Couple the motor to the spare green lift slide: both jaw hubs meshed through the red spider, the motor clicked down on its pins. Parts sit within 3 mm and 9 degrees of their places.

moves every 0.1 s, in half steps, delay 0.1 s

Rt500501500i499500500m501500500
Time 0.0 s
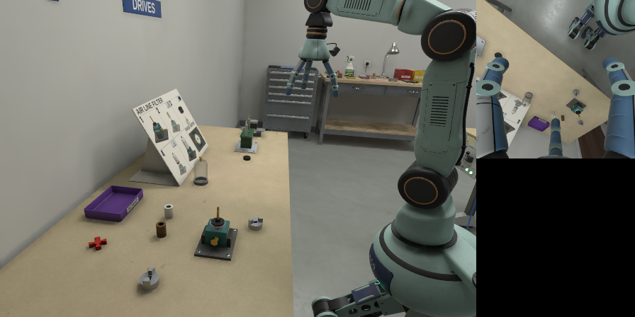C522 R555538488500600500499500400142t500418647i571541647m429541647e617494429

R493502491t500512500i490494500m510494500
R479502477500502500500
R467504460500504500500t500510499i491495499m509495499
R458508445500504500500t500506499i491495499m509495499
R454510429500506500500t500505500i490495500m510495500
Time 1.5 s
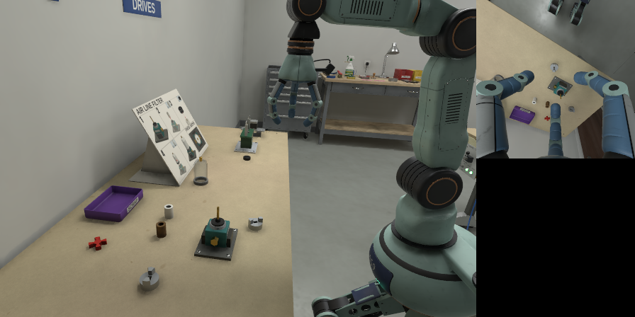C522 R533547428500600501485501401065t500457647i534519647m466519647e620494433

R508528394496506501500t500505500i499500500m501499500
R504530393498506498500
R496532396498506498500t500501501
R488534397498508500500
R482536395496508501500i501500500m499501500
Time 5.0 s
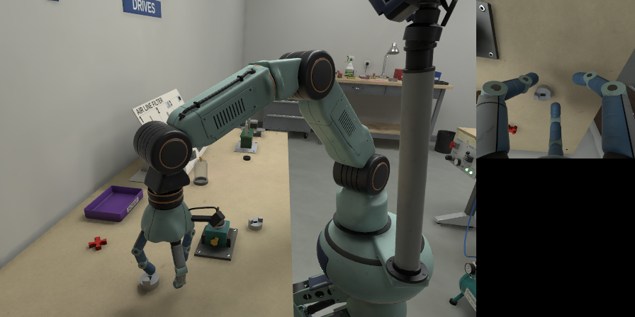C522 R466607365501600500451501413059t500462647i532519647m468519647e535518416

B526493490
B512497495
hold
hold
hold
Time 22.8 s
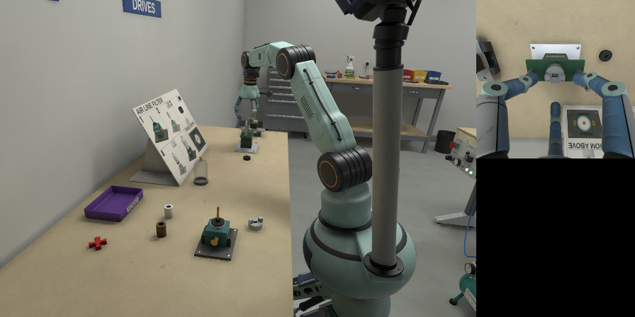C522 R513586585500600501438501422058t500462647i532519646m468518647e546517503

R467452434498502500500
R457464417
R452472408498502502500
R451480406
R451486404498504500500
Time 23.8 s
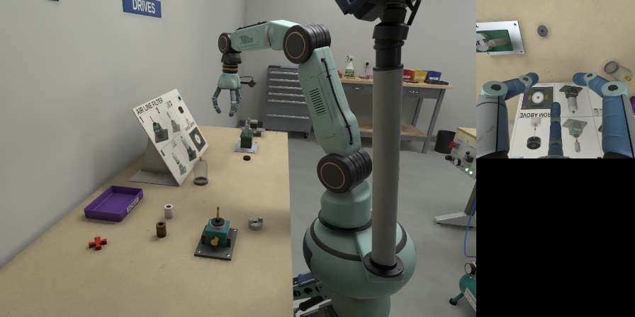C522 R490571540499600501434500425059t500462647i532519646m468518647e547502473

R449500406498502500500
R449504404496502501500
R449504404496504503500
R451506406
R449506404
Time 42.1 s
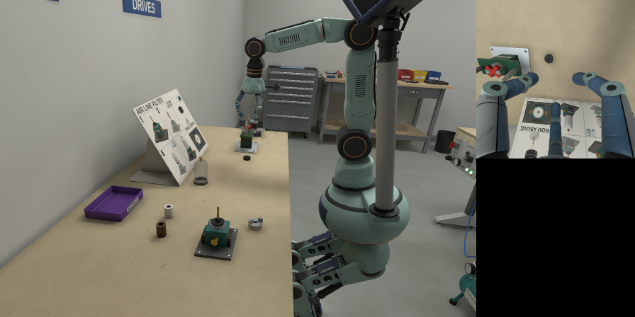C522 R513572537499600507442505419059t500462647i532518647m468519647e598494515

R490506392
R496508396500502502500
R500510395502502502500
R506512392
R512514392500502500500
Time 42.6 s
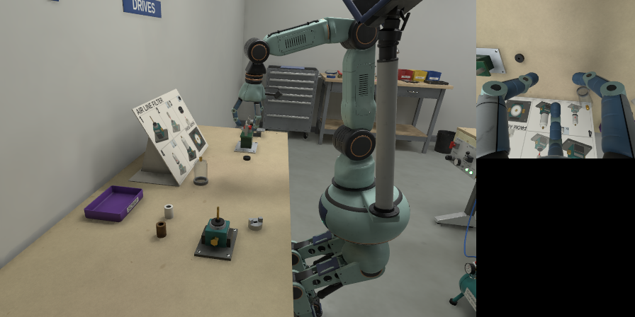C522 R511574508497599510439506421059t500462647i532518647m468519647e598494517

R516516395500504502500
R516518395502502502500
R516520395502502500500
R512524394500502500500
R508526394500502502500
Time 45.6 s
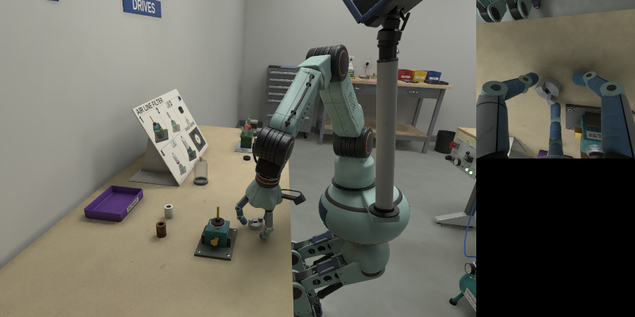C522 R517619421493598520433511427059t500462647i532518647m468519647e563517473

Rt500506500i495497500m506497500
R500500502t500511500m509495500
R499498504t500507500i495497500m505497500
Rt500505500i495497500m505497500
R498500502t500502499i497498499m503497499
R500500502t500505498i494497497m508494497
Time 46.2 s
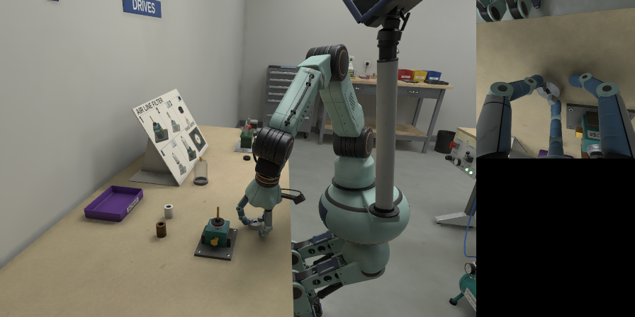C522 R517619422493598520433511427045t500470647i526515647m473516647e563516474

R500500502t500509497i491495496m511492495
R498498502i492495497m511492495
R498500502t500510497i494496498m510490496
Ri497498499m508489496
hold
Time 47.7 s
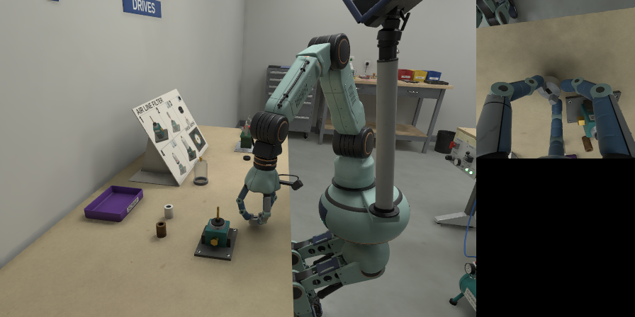C522 R516615422496600493429492430033t500471647i515508643m477516646e566508487

R499498506461506495500
R499498506461506493500
R499496508463506493500
R499498508463506493500
R499500508463506493500
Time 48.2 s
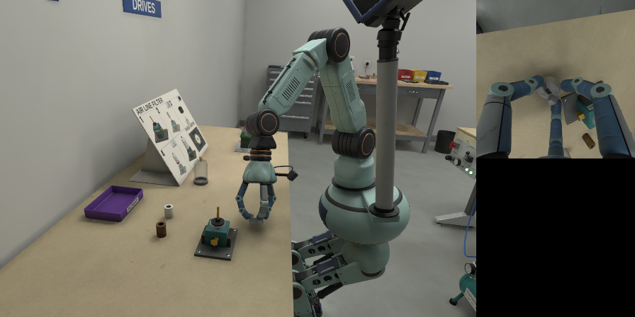C522 R516614423500591459424473440034t500471647i515508643m476515646e568504497

R497500506463504493500
R497498506463504493500
R497500506463504493500
R497502506462504491500
R497502504462504491500
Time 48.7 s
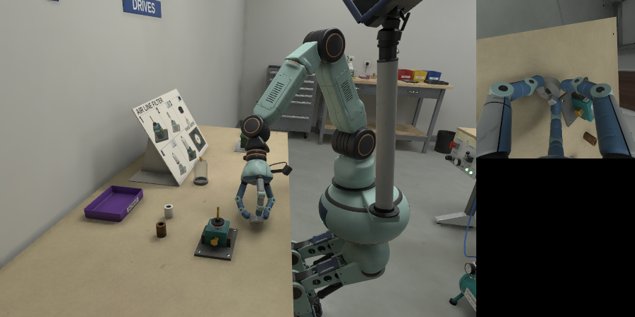C522 R516613425503572430419461456034t500471647i515508643m475515646e565505502

R497502504463504493500
R499506504465504493500
R498514502477502495500
R500522500
R500518502
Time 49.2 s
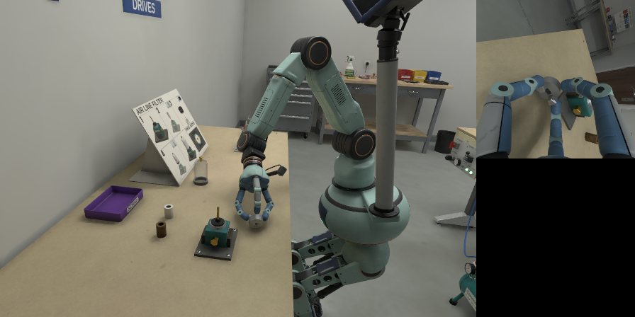C522 R515614425505548412415456472034t500471647i515508643m475515646e556511502

R501510506
R501506506
R501508506
hold
hold
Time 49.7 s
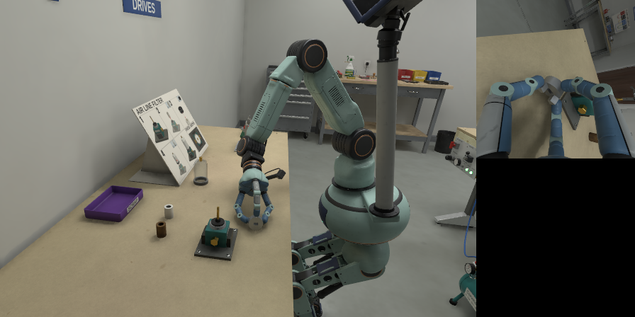C522 R515617427505547412415456472034t500472646i515508643m476516646e554513502

hold
R500498500t500505498m504494498
R500492500t500499500m500499500
Rt500498500i502501500m498501500
Rt500496500i504502500m497502500
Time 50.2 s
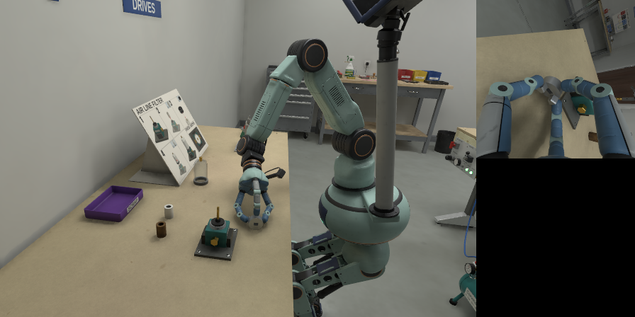C522 R515616427505547412415456472036t500470647i515508643m475517647e554512503

Rt500492500i512507502m492504500
Ri513508503m493503500
Rt500496500i511507503m496500500
Ri507504502
R500500500502500500500i504502501
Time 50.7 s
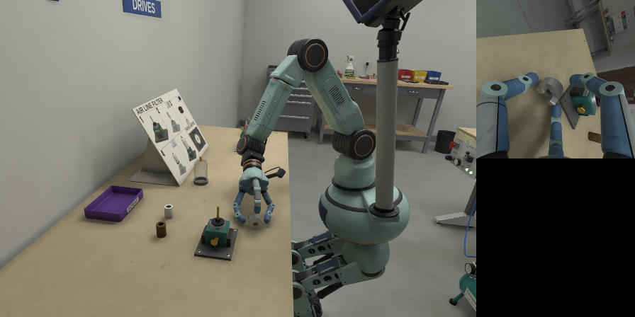C522 R515616427505547412415456472057t500462647i529517646m468520647e554512503

R500498498516500500500
R502496498528498500500
R502496498534498502500i501501500
R500498498537500503500
R498498498539500503500
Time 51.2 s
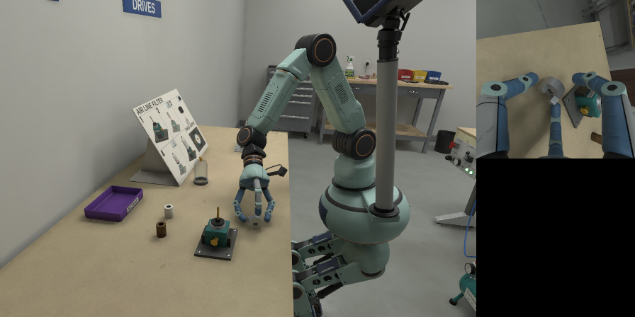C522 R515616427505565424416462462059t500462647i532518646m468519647e560509502

R498498500536500501500
R500498500536500501500
R500498498536500501500
R500500500536500501500
R500504502536500501500
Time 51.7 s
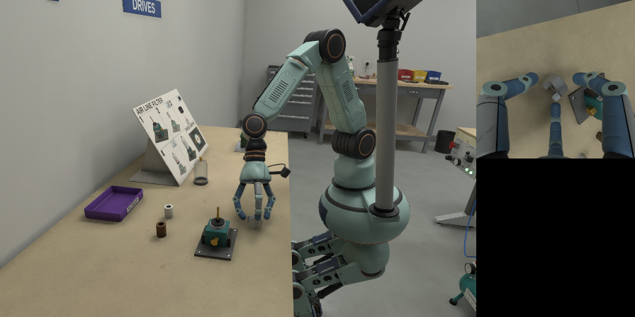C522 R515616427504586450416475451059t500462647i532519646m468519647e566505500

R500504502537500503500
R498502502535502504500
R497500510527502503500
R499500520516500500500
R499498524508500501500
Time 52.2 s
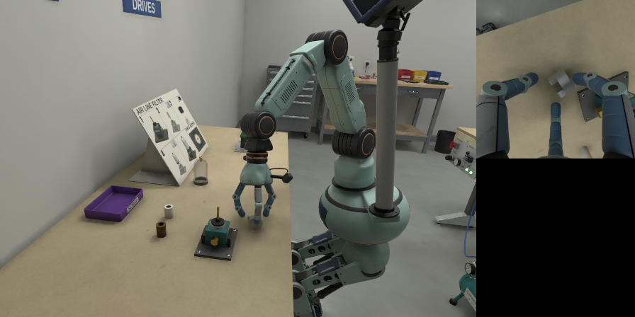C522 R515617429502597476417488446059t500462647i532519646m468519647e566506495

R499496524508500501500
R499496522508500501500
R497498523508500499500
R499498522508500499500
R499498522508500501500
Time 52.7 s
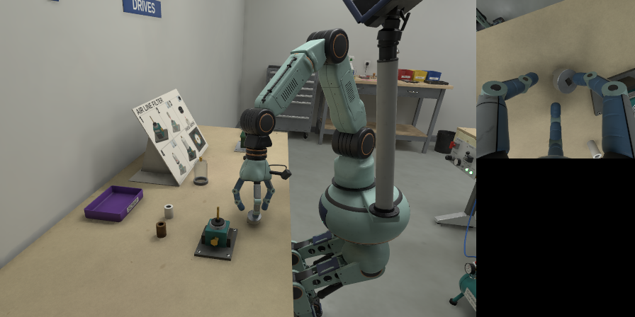C522 R514616436502598483417492445059t500462647i532519646m468519647e567505496

R499496522508500501500
R499496522508500501500
R499498522508500501500
R499496522508500501500
R499486510506496499500
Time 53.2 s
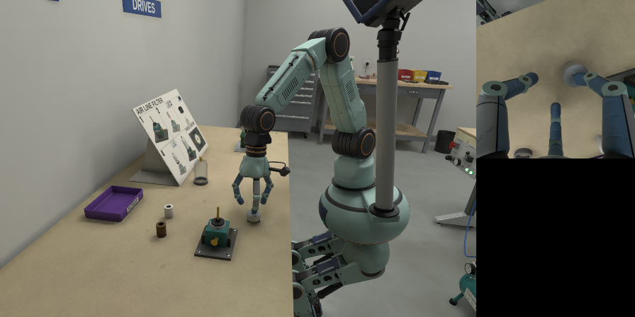C522 R514615442501599490417495445059t500462647i532519646m468519647e568505497

R499478496504490499500
R502482484504480501500
R501488476504472501500
R501494474504468501500
R501498474504468501500
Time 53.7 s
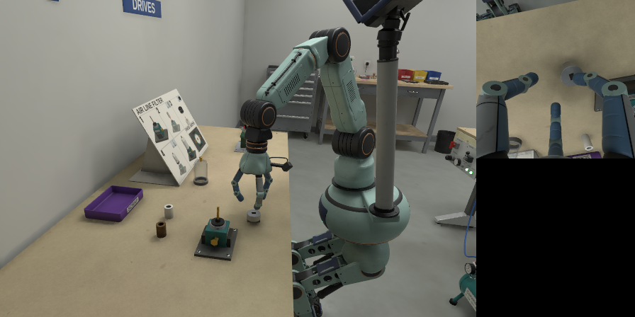C522 R514611440501600494428497431059t500462647i532519646m468519647e569505496

R503500473504470501500
R503500475506468501500
R501500476504468503500
R501500476504472501500
R500500486502484500500
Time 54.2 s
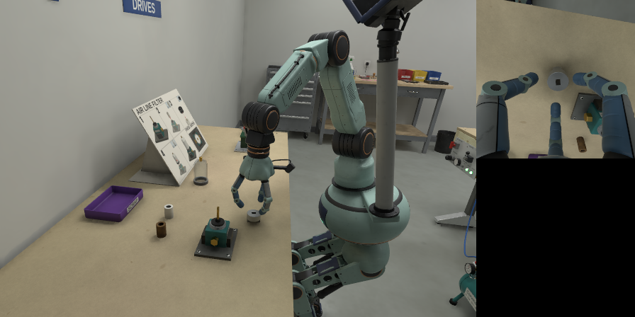C522 R515611433500600499451499413059t500462647i532519646m468519647e567507491

R501500494500494500500
hold
hold
R498512502
R497522506500500502500t500504499i496497499m505497499
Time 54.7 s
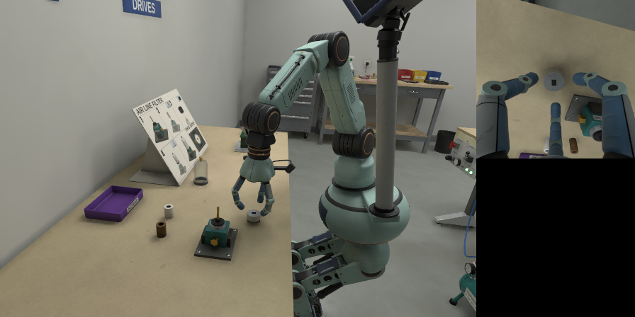C522 R515611432500600500456500410059t500462647i532519646m468519647e566507490

R499528504t500502500i498499500m502499500
R500528502t500503499i496498499m504498499
R500524500t500500501i500500501m499500501
R498518500
R500510500
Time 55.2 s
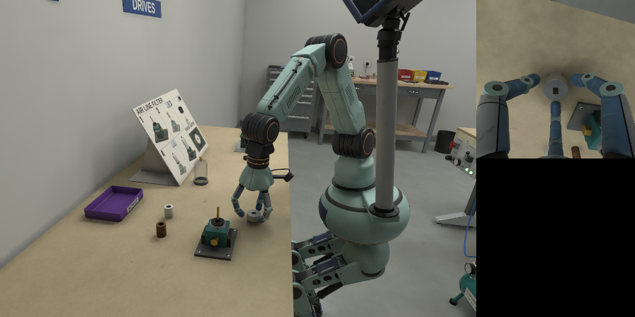C522 R514618432500600500456500410053t500465647i530517646m470517647e564509488

hold
R500500500
hold
Rt500506500i495497500m506497500
hold
Rt500506500i495497500m506497500
Rt500506500i495497500m506497500
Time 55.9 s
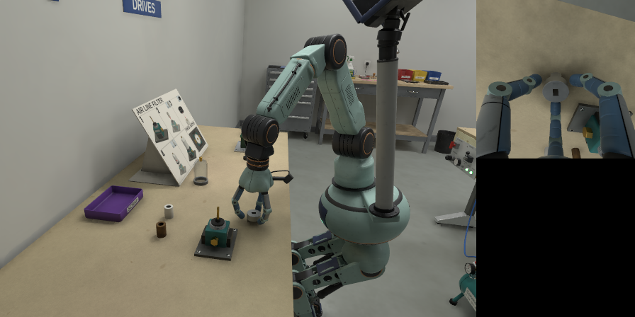C522 R514619432500600500456500410046t500469647i527516647m473515647e564509488

Rt500506500i495497500m506497500
Rt500506500i495497500m506497500
Rt500504498i497498498m504497498
Rt500507496i492495496m509494495
Rt500511495i486492494m514491493
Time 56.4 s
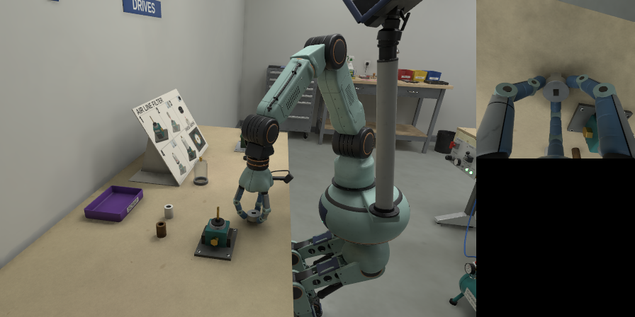C522 R514619432499600500456500410036t500474647i523513647m478513648e564509488

Rt500512496i485492494m515491493
Rt500512496
Ri486492494
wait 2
R500480502
R501460504
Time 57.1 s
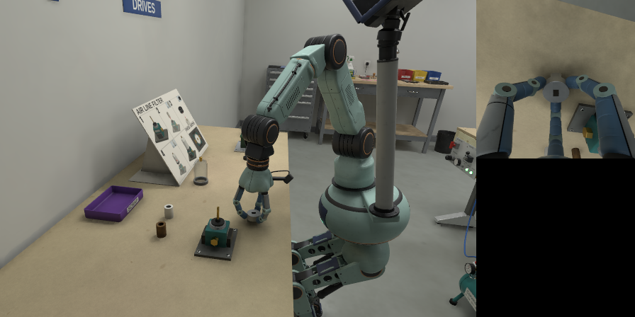C522 R514619432500600500456500410034t500475647i522513646m479513647e564509488

R500444514500502500500
R500436528
R500432548500504498500
R501430566
R500436581502504500500
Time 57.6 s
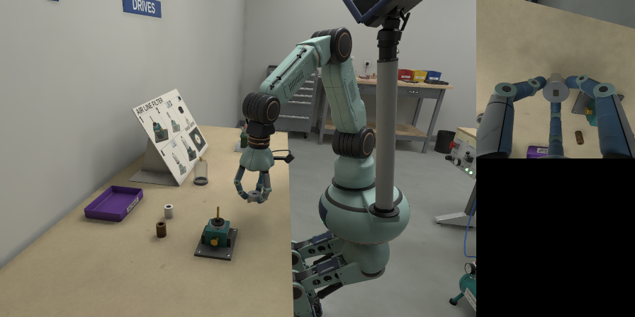C522 R514604439500600500454499411034t500475647i522513646m479513647e570504496

R502444591502504500500
R500450595502504500500
R501456599502504498500
R499462597502504498500
R499464599502504500500
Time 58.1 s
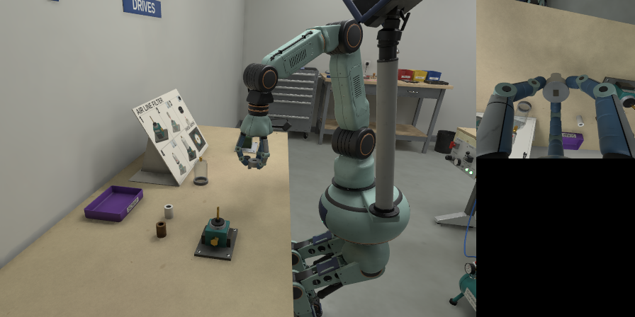C522 R514589463500600499451500413034t500475647i522513646m479513647e583497510

R497468601502504500500
R494470606
R490474606502504500500
R489476602502504500500
R489480602502504500500
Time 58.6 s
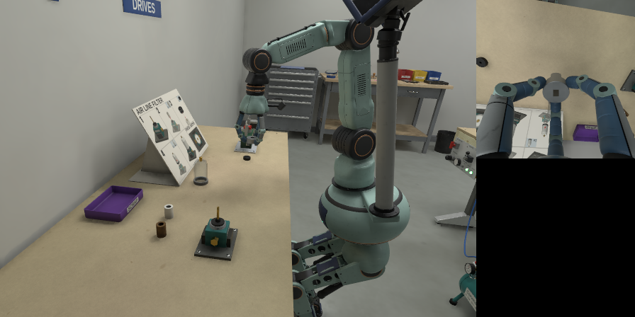C522 R513580491501600499448500415034t500475647i522513646m479513647e594495517

R489482604502504500500
R493484604504504499500
R500484607
R504488608502504500500
R508490608502504500500
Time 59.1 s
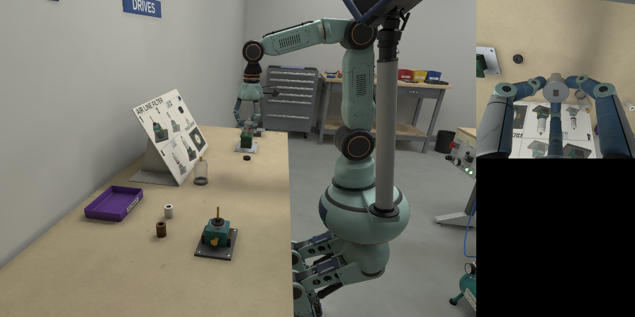C522 R511575520501600499445500417034t500475647i522513646m479513647e597494516

R510492606502504500500
R510494608502504500500
R506498608502504498500
R500500609504504497500
R498504609504504499500
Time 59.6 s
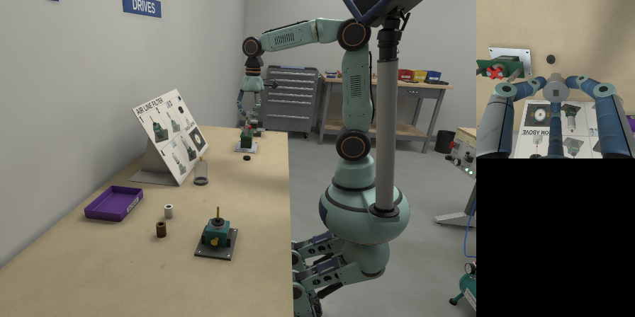C522 R514572549501600499442500419034t500475647i522513646m479513647e593495516

R498510609502504500500
R500516605502504500500
R499522597
R499532581502502500500
R498540563502504500500
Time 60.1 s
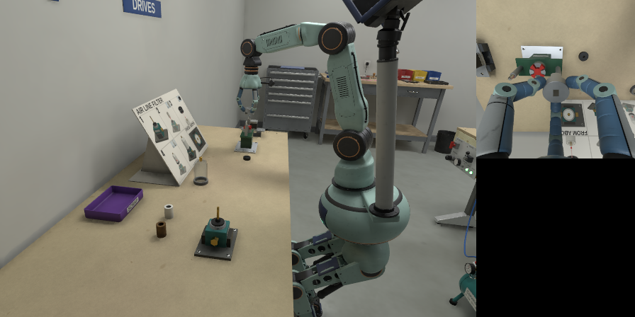C522 R514575577502600499439500421034t500475647i522513646m479513647e581498524

R499546536
R498546516
R499540504
R500528500502500500500
R500516500
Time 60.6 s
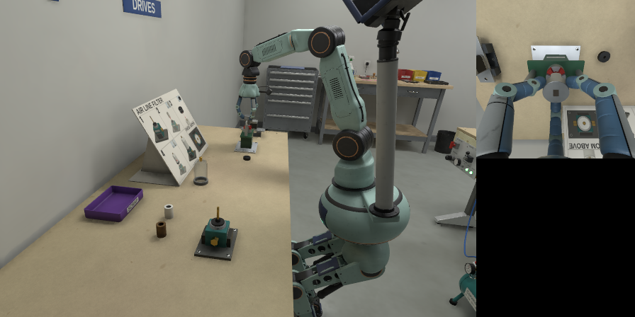C522 R514587586502600499438501422034t500475647i522513646m479513647e576501530

R500506500
hold
hold
R504502499501500510500
R506506499503500520500
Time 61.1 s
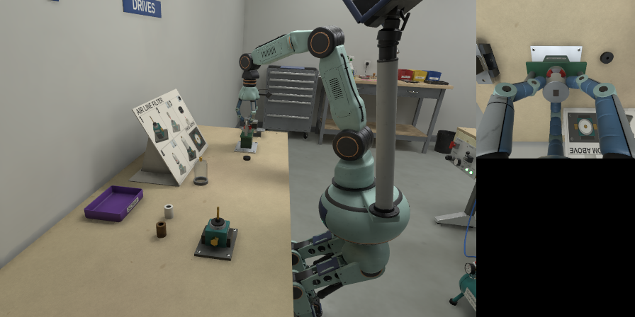C522 R514589586501600500438501422034t500475647i522513646m479513647e576501530

R508506497505500522500
R506508497505500522500
R506510499503500520500
R504510499502500514500
R500506500501500508500
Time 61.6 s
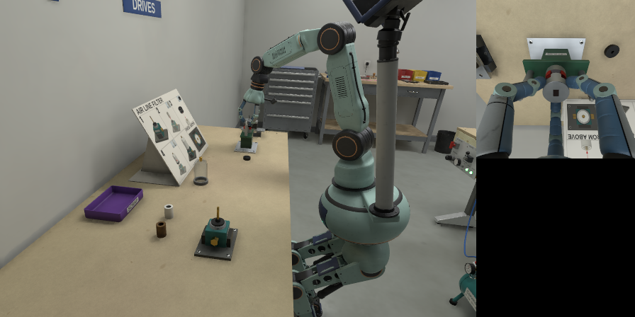C522 R515592586482598503439491421034t500475647i522513646m479513647e583498525

R496502501500500500500
R492502501498500484500
R490502501494500472500
R492504503497502476500
R496506503498502486500
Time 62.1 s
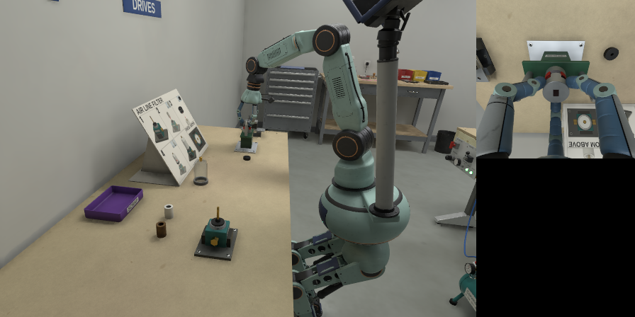C522 R514593586493600501438497422034t500475647i522513646m479513647e579500528

R500506498499500494500
R500508498
R500508500
R500508500
R500506500
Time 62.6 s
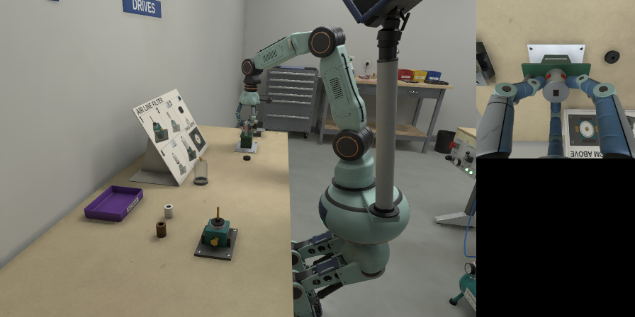C522 R514595586497600501438499422034t500475647i522513646m479513647e576501530

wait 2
Rt500506498i493496497m508496497
Rt500499500i499500500m501500500
Rt500498500i502501500m498501500
Rt500496500i503502500m497502500
Rt500493500i506504500m493504500
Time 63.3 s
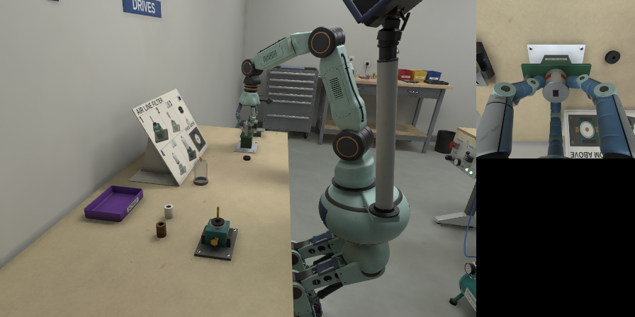C522 R513595586497600501438499422038t500473647i523514647m477514647e576501530

Ri505503500
Rt500497500i503501500m496502500
Rm499500499
hold
hold
R500480500t500496500i504502500m496502500
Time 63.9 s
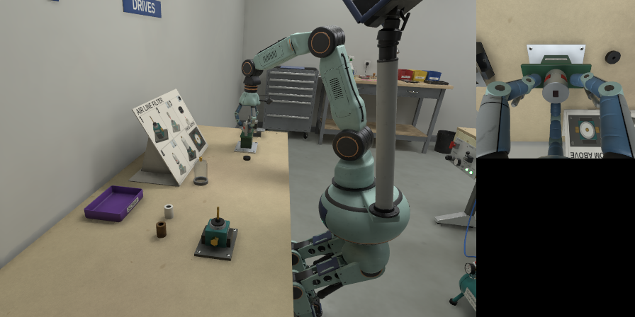C522 R513595586497600501438499422050t500467647i529516647m471517646e576501530

R500460500
R502446502500506500500i503502500
R503444506500512500500
R502452518498522500500
R506464533498532500500
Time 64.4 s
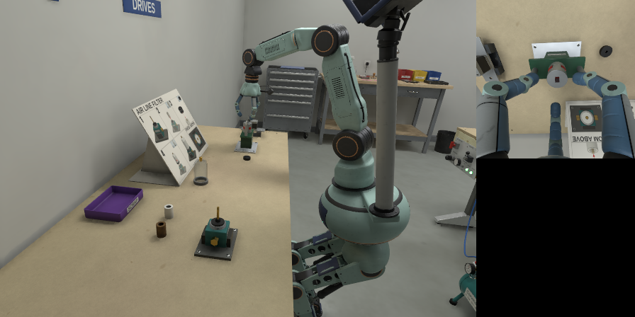C522 R514583587497600501433499426058t500463647i533518647m468519646e578500528

R508478543498536498500
R508488549498538498500
R511494551500538500500
R511498553500538500500
R511500551500536500500
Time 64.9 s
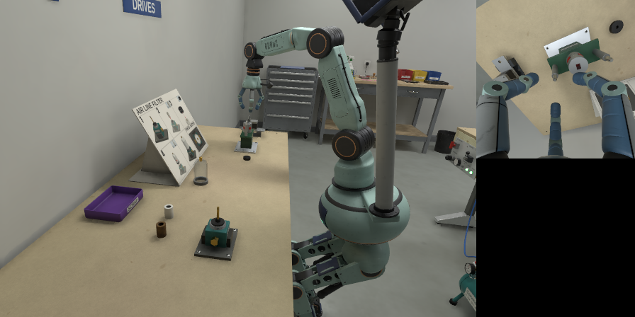C522 R516578599498600501411498454059t500463647i533519647m468519646e576502534

R509504551500536500500
R511506551500538500500
R511508551498538498500
R511510551500536498500
R509514551500538500500
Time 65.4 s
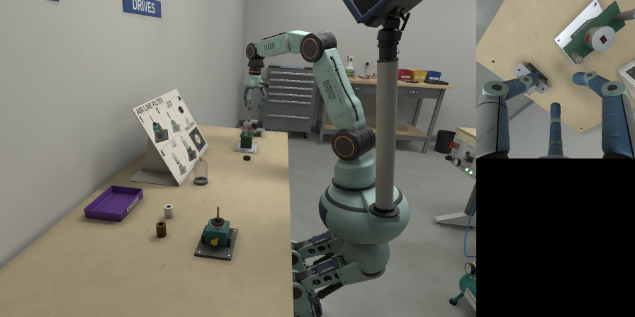C522 R519580614499600500401499487059t500463647i533519647m468519646e573506543

R509516551500538500500
R510518549500538500500
R510522549500536500500
R508524545500536500500
R508528543500538500500
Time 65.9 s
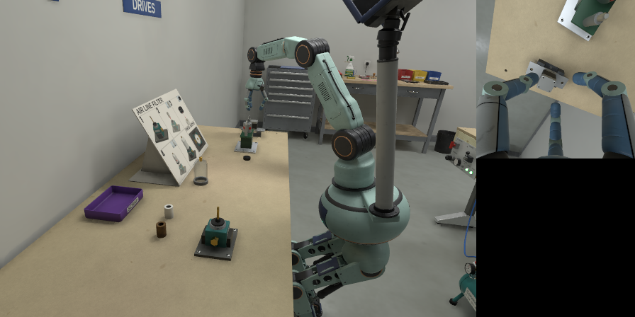C522 R522585627499600500403499523059t500463647i533519647m468519646e570512553

R507532541500538500500
R507536537500536500500
R506540529502534498500
R504538518502532498500
R501534508500526500500
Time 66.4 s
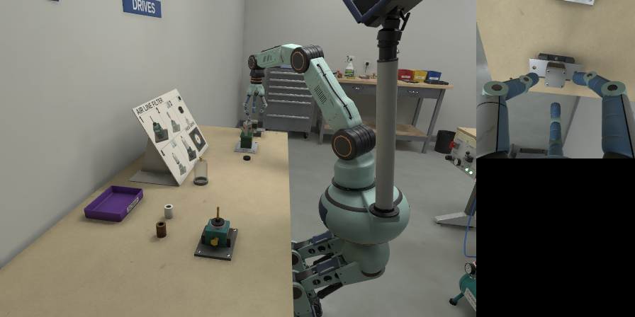C522 R524595637500600500416500554059t500463647i533519647m468519646e568518562

R501520504500514500500
hold
hold
R500500498500500502500
hold
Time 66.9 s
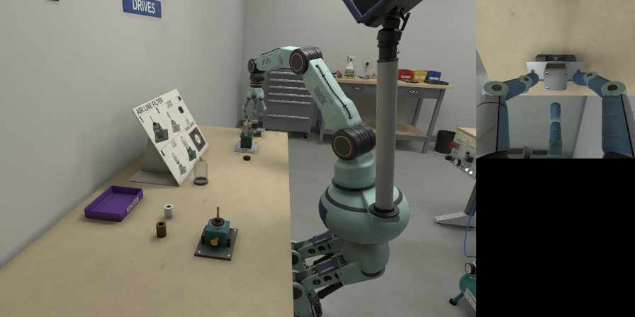C522 R524598638500600500421500562059t500463647i533519647m468519646e567520563

R500500500500500500500
R500502500
R500516498
R499530496500502498500
R499536496
